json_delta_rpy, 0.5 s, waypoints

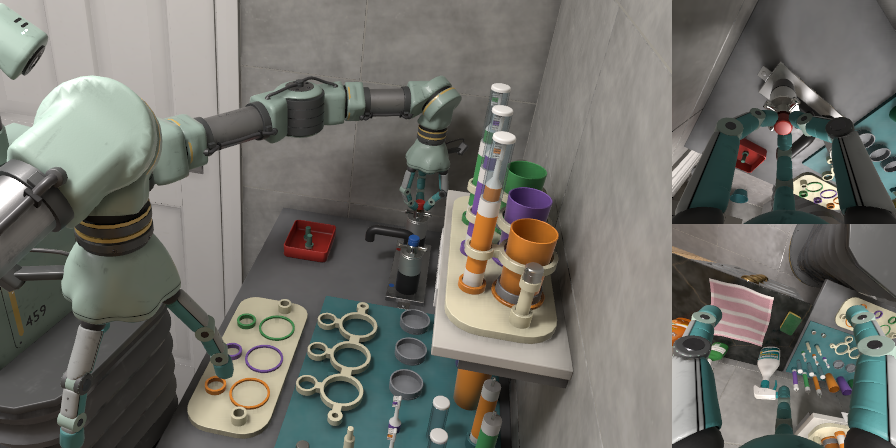R 360 -162 396, 0 0 -100, 0 100 0, 142, tips 0 -82 147, 71 41 147, -71 41 147. L 432 711 144, 0 0 -100, 98 -18 0, 16, tips 0 15 146, 14 -8 146, -15 -8 146. Base. Camera 669 -507 841, -28 80 -53, 93 37 7

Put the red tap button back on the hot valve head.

{"right": {"position": {"x": 0.0, "y": -0.1, "z": 0.0}, "rotation": {"roll": 0.1, "pitch": -0.1, "yaw": 0.0}}, "left": {"position": {"x": -0.1, "y": -0.1, "z": -11.9}, "grip": 0.24, "thumb": {"thumb_x": 0.0, "thumb_y": -33.3, "thumb_z": -24.1}, "index": {"index_x": -39.2, "index_y": 23.1, "index_z": -38.1}, "middle": {"middle_x": 40.1, "middle_y": 22.1, "middle_z": -37.0}}, "base": {"forward": -0.1, "left": 0.2, "turn_left": 0.0}}
